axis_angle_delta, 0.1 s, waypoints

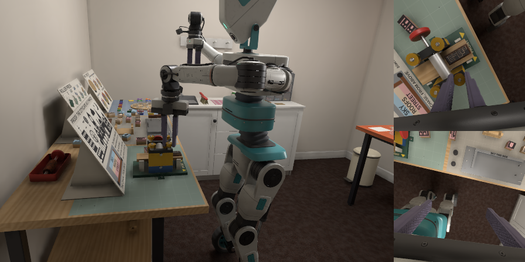R 262 -217 1196, 0 0 -100, 0 -100 0, 128. L 465 202 970, 0 0 -100, -90 44 0, 25. Base. Camera 655 1122 1327, -29 -91 -31, -96 29 5

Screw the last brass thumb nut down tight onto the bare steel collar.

right position: 0.1 0.1 0.0
left position: 0.0 0.3 0.0; rotation: 0.00 0.00 -1.00 16.6; gripper: 0.0
base: 0.0 0.0 0.0
